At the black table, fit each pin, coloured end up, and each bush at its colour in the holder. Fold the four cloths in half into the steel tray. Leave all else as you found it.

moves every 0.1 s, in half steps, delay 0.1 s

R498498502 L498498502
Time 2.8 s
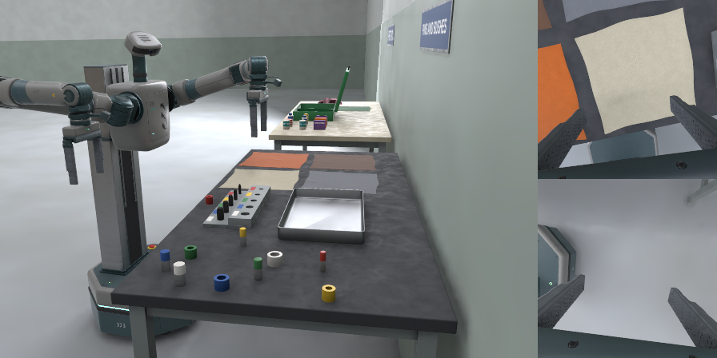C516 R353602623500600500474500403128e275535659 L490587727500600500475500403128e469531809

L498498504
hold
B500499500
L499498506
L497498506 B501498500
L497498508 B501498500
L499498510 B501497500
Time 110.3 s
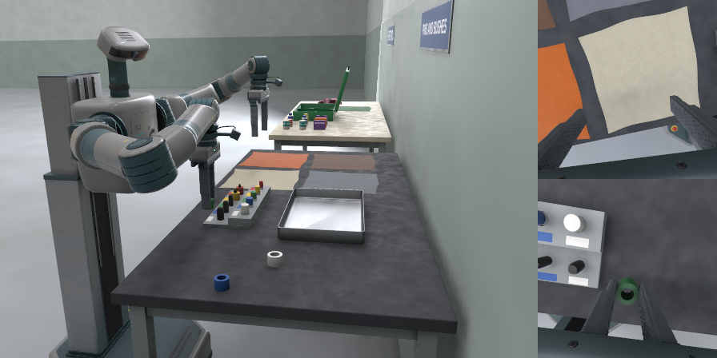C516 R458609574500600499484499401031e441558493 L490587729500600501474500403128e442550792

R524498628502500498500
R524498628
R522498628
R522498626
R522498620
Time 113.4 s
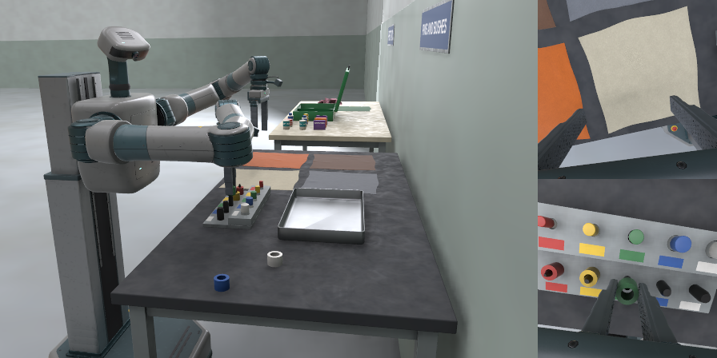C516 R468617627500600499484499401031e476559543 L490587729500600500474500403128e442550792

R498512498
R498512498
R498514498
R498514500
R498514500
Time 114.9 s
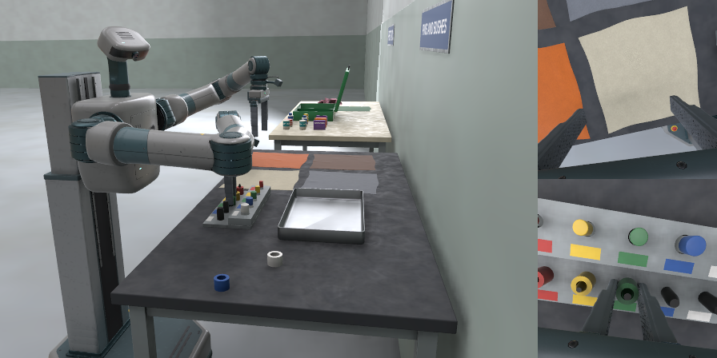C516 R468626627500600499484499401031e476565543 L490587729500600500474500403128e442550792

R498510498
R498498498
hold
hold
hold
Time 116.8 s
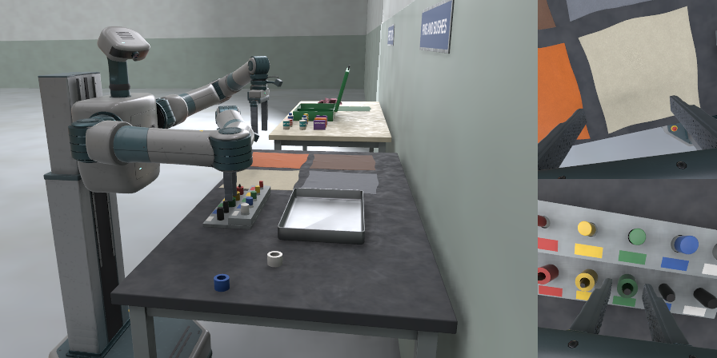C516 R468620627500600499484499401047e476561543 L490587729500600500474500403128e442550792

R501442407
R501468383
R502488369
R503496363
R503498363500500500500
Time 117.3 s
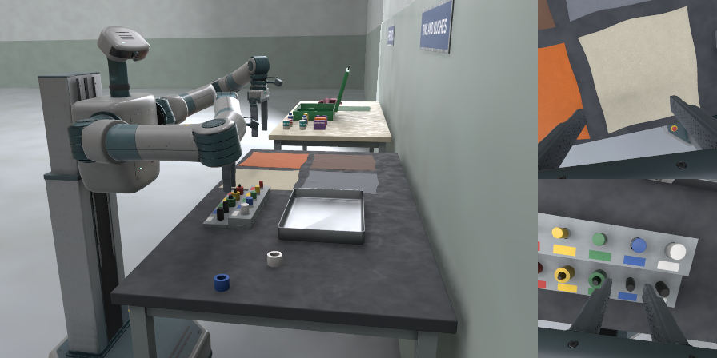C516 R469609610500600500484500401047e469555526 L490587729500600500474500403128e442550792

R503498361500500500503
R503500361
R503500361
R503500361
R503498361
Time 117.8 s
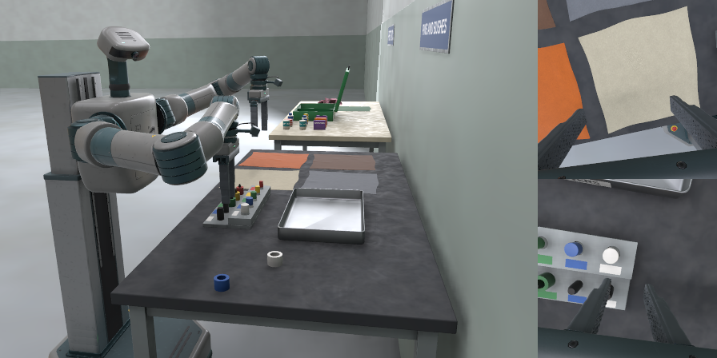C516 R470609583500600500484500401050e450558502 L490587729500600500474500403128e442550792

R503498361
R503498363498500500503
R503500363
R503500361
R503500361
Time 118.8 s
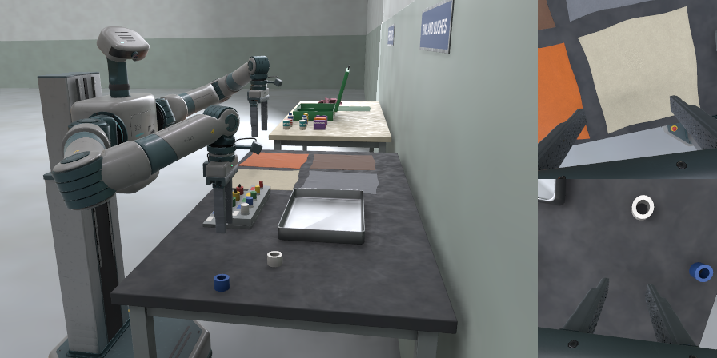C516 R473609528499600501484501401056e408562476 L490587729500600500474500403128e442550792

R503502363498502498500e440498486
R503504369
R503520387
R501536409
R500550438
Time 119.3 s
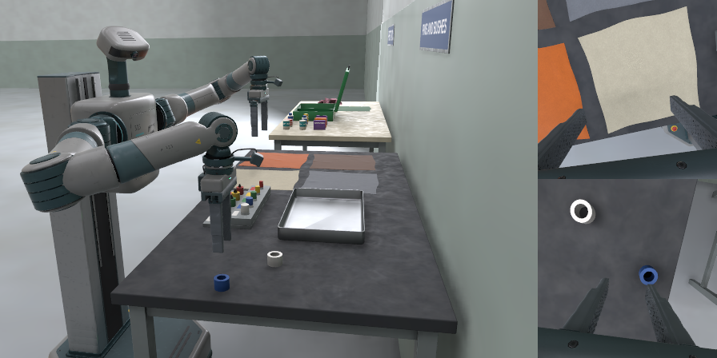C516 R474610502500600501483501401056e396562473 L490587729500600500474500403128e442550792

R499554464
R500548484
R499536494
R500520498
hold
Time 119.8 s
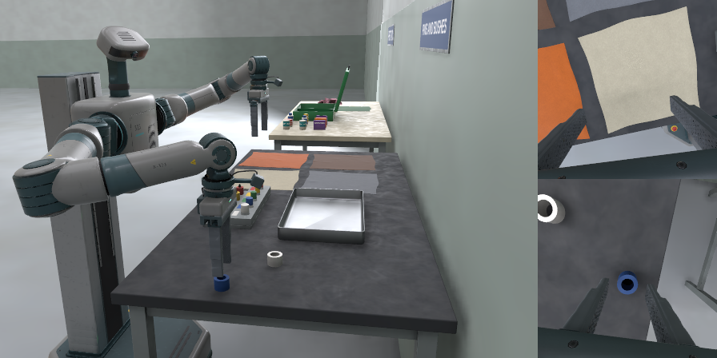C516 R474620494500600500483500401056e393564472 L490587729500600500474500403128e442550792

hold
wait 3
R498498502
R498498504
hold
hold
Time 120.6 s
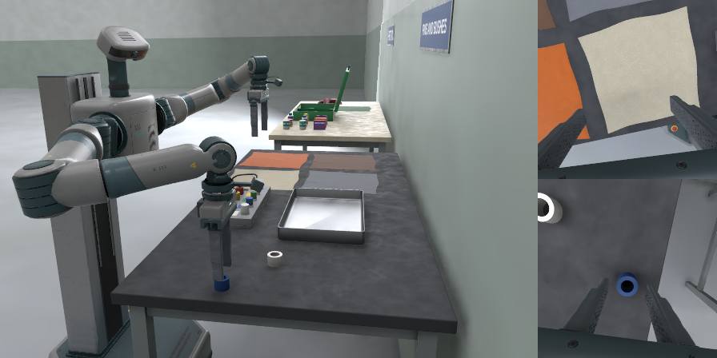C516 R474622494500600500483500401056e392564472 L490587729500600500474500403128e442550792

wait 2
R498504500
R498512500
R498522500
R496532498
R496534498
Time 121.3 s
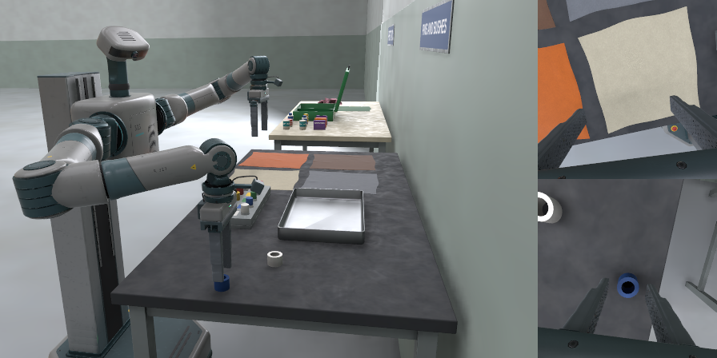C516 R474623494500600500483500401056e392565472 L490587729500600500474500403128e442550792

R496532498
R498522500
R498516500
hold
hold
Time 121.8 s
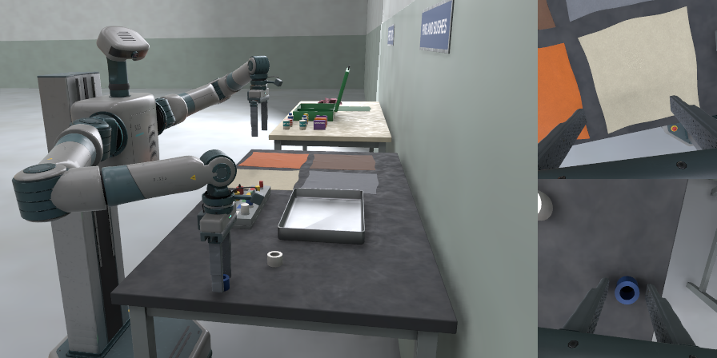C516 R474629494500600500483500401056e392566472 L490587729500600500474500403128e442550792

hold
R498498500500500500460
R498498500500500500460
R498498500500500500460
R498498500500500500490
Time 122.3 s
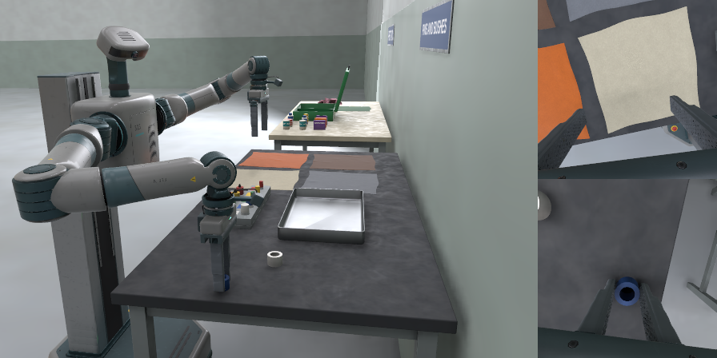C516 R474630494500600500483500401033e392567472 L490587729500600500474500403128e442550792

R498498502500500500490
R498498502500500500490
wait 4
R498486500
R498470500
R498444500
R498422504
R498404520
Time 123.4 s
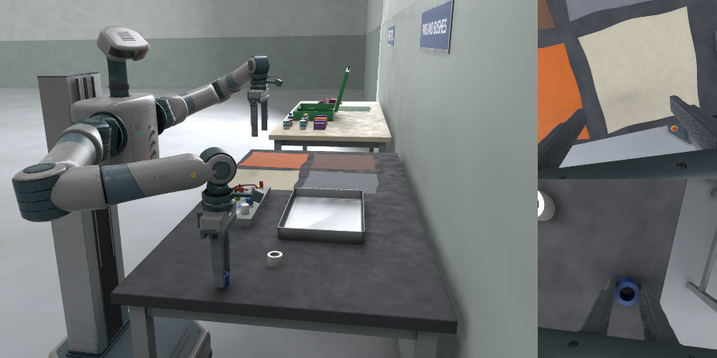C516 R474626494500600500483500401034e392566472 L490587729500600500474500403128e442550792

R496400543e526472503 Le504500498
R493422577
R490450603
R488476622
R488490630
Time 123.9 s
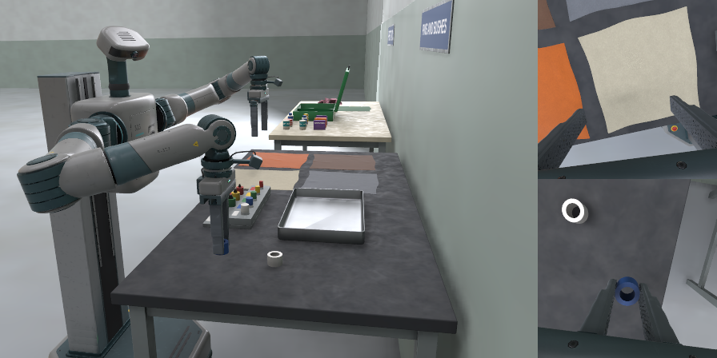C516 R473610503500600500483500401034e396562473 L490587729500600501474500403128e442550792

R489494634
R489496634e570496519 Le502502500
R487498636e577492525
R487498634
R487498634
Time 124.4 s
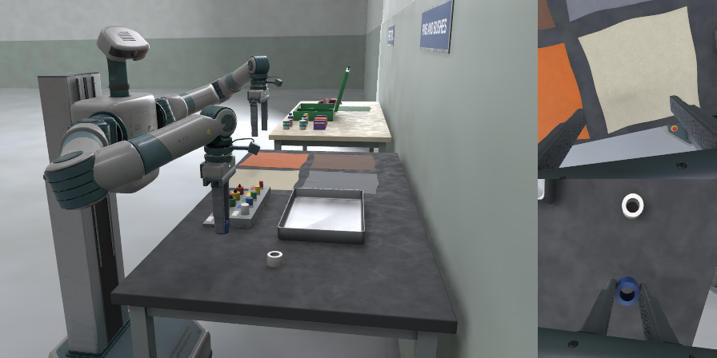C516 R471609529500600499483499401034e408561476 L490587729500600500474500403128e442550792

R489498634
R489498634
R489498634
R487498634
R487496634
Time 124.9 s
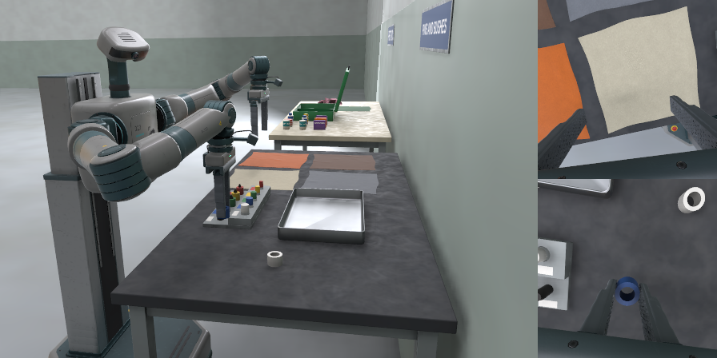C516 R469609556500600499483499401034e428560485 L490587729500600500474500403128e442550792

R487496634
R489496634
R489498634
R489498632
R488498624
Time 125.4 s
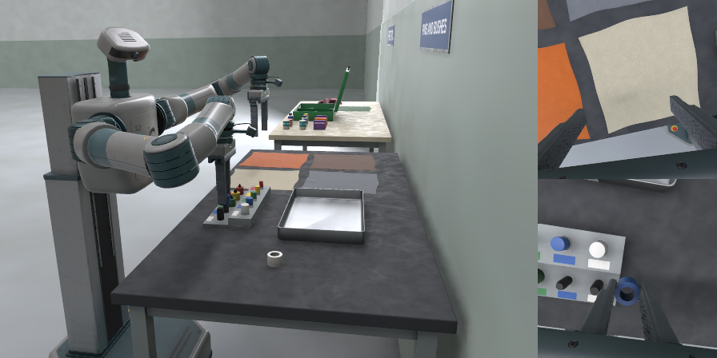C516 R467609583500600499483499401034e450558502 L490587729500600500474500403128e442550792

R489498614
R489502599
R490508585
R492518563
R494528543
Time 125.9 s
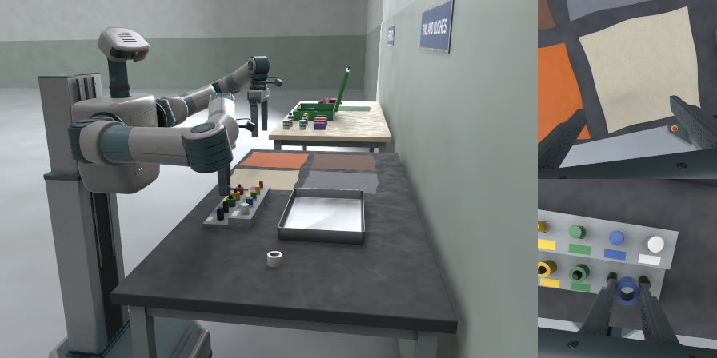C516 R466609605500600500483500401034e466556522 L490587729500600500474500403128e442550792

R496530522
R497524510
R496516504
hold
hold
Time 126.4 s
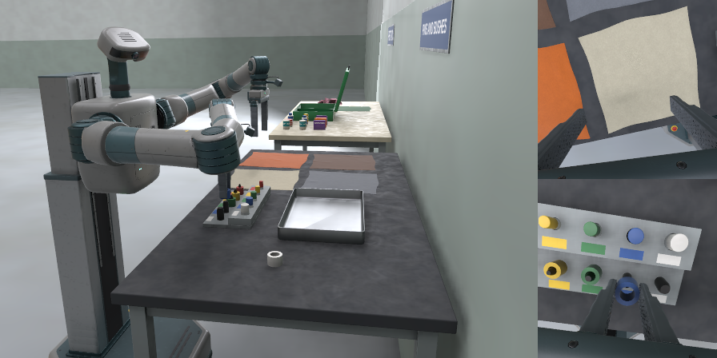C516 R465615611500600500483500401034e469559527 L490587729500600500474500403128e442550792

R498498498
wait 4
R498498496
hold
hold
hold
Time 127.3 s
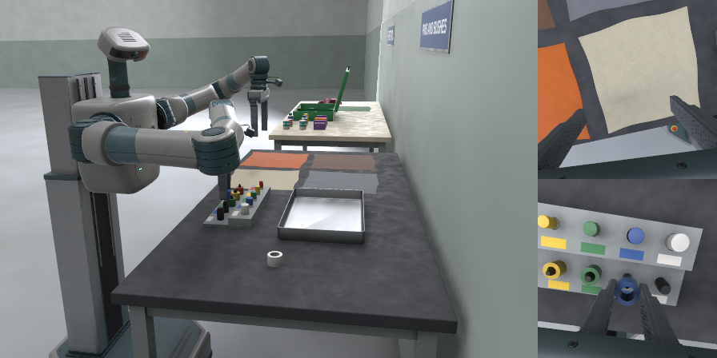C516 R465615611500600500483500401034e469559527 L490587729500600500474500403128e442550792

hold
R498500498
R500504500
R500508500
R500512500
R500512500
R498514498
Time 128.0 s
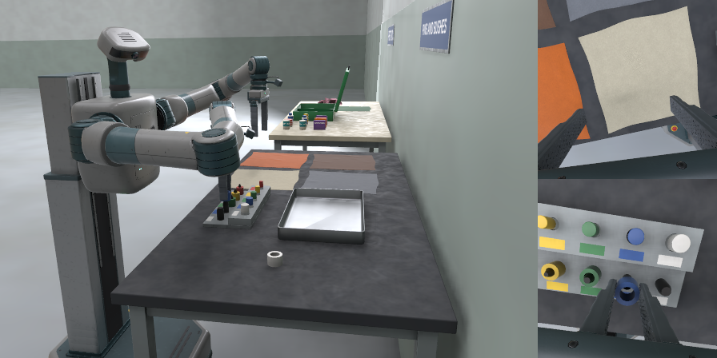C516 R465616611500600500483500401034e469560527 L490587729500600500474500403128e442550792

R498512498
R498514498
R498512498
R498512498
R498512498
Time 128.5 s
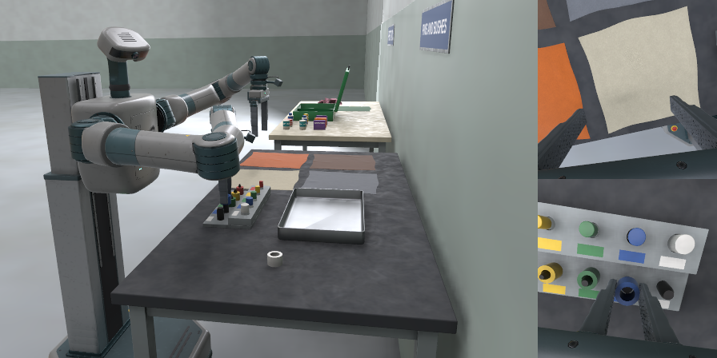C516 R465619611500600500483500401034e469562527 L490587729500600500474500403128e442550792

R498514498
R498514498
R498514498
R498512500
R498512500
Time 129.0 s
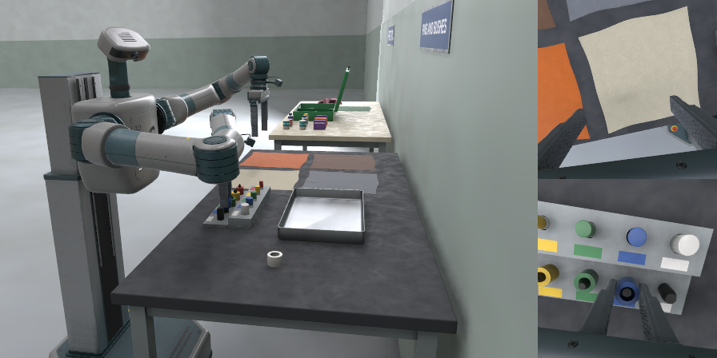C516 R465623611500600500483500401034e469564527 L490587729500600500474500403128e442550792

R498512500
R498512498
R498512498
R498512498
R498514498
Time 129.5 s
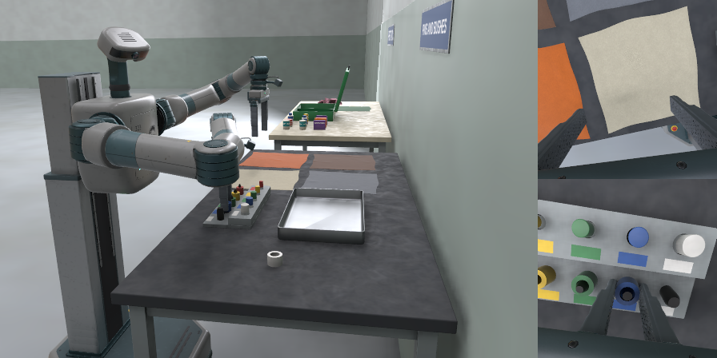C516 R465625611500600500483500401034e469567527 L490587729500600500474500403128e442550792

R498514498
R498512498
R498498498
hold
hold
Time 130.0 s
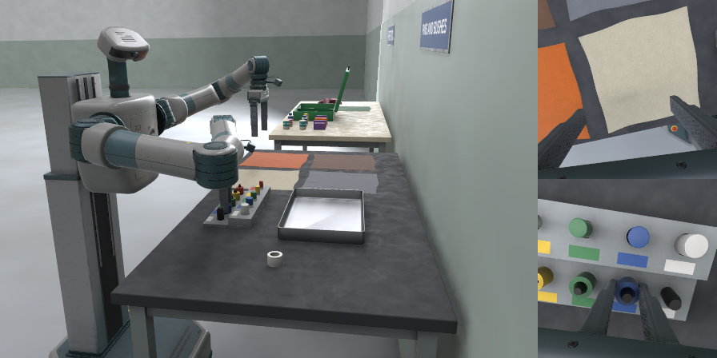C516 R465627611500600500483500401034e469568527 L490587729500600500474500403128e442550792

hold
hold
hold
R498498500500500500515
hold
hold
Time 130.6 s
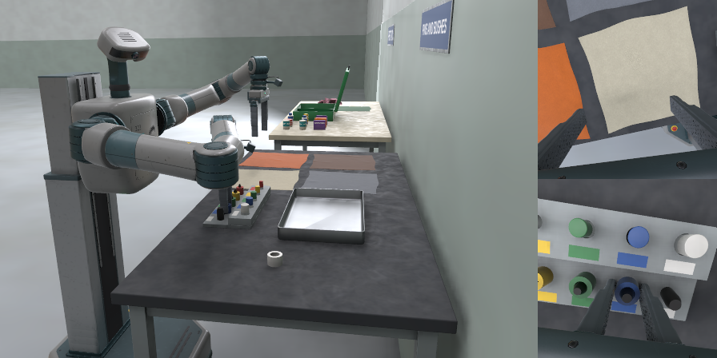C516 R465627611500600500483500401049e469568527 L490587729500600500474500403128e442550792

hold
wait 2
R498486498
R498468498
R498440498
R499420494
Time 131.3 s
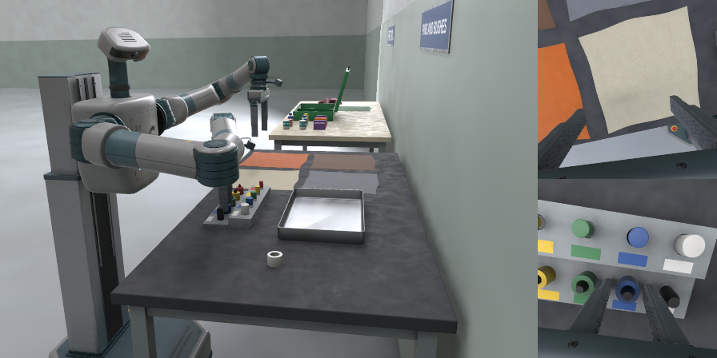C516 R465624611500600500483500401049e469566527 L490587729500600500474500403128e442550792

R511414469
R524422437
R537446404
R547470383500500500503
R552488372
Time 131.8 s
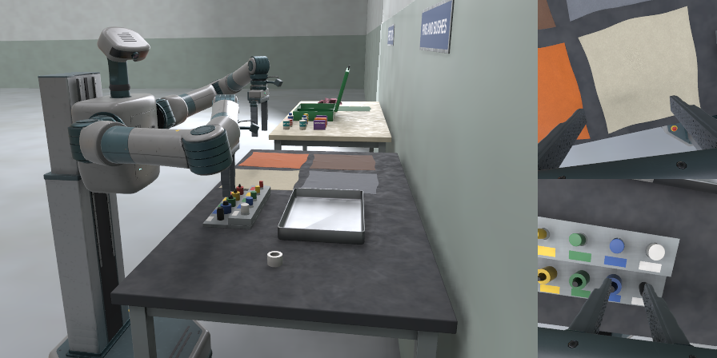C516 R470610601500600500483500401049e465557520 L490587729500600500474500403128e442550792

R554496368
R555498366
R555498366500500498504
R555500366
R555500366
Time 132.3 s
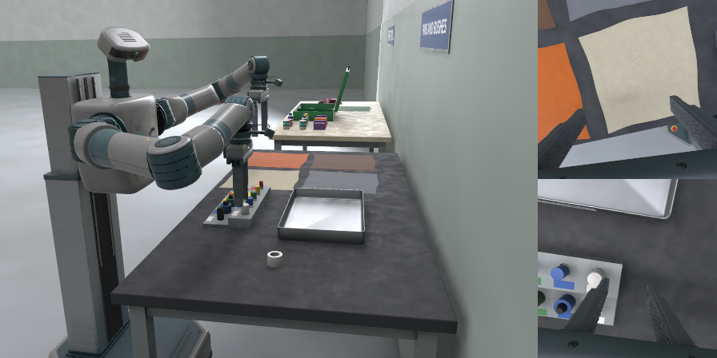C516 R481609576500600501484501401056e449559501 L490587729500600500474500403128e442550792

R555500366
R555498366498500498504
R555498366
R555498366
R554500368e461496476
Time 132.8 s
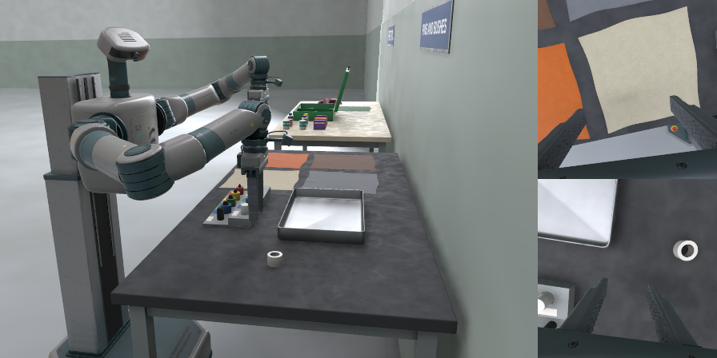C516 R493609549500600501484501401060e436561490 L490587729500600500474500403128e442550792

R554504372
R547518387
R538534410
R526550439
R515556464
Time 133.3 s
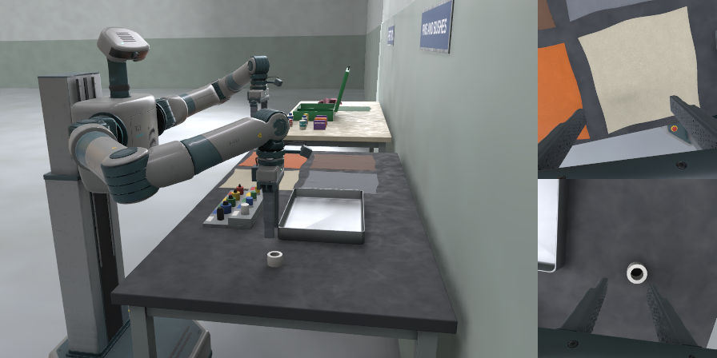C516 R503613527500600501484501401060e430562486 L490587729500600500474500403128e442550792

R506550483
R501536494
R500522498
hold
R498502500
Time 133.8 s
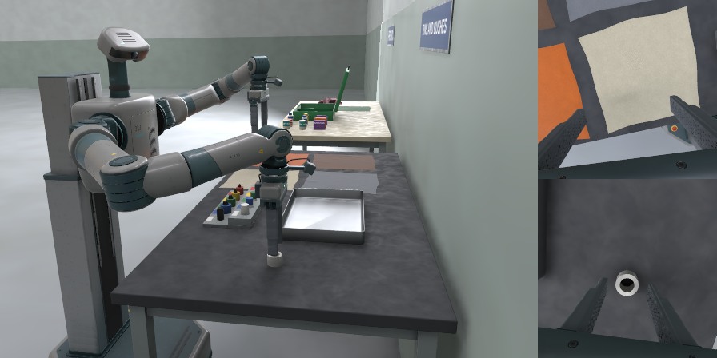C516 R504621524500600500484500401060e429566485 L490587729500600500474500403128e442550792

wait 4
R498498502
hold
hold
R498504500
R498512500
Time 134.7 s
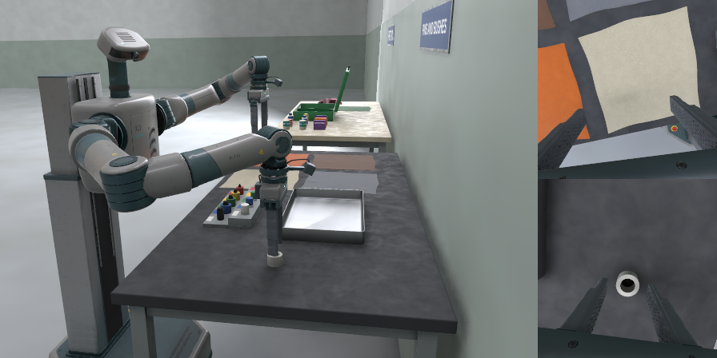C516 R504621524501600500484500401060e429566485 L490587729500600500474500403128e442550792

R498524500
R496534500
R496536500
R498532500500502500500
R498524500
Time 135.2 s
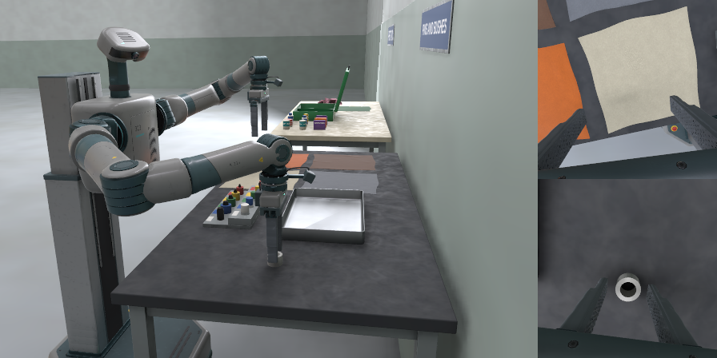C516 R504627524500600500484500401060e428568485 L490587729500600500474500403128e442550792

R498518500
hold
hold
hold
R498498500500500500460
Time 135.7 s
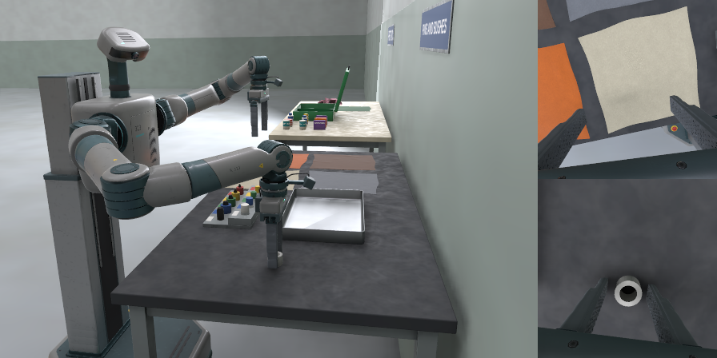C516 R504630524500600500483500401060e428570485 L490587729500600500474500403128e442550792

R498498500500500500460
R498498500500500500460
R498498500500500500464
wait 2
R498486498
R498470498
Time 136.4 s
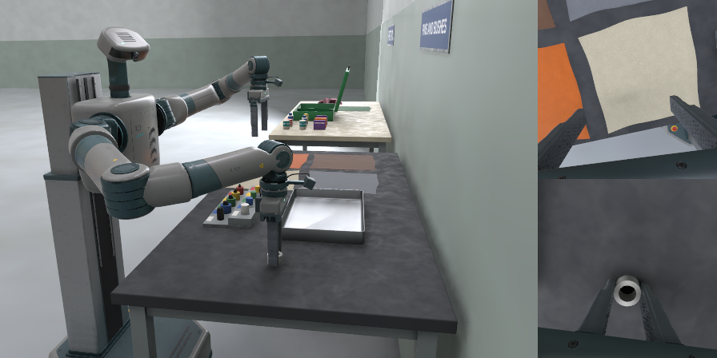C516 R504630524500600500483500401036e428570485 L490587729500600500474500403128e442550792

R498444500
R496424502
R489406515e513456505
R479400532
R464420562
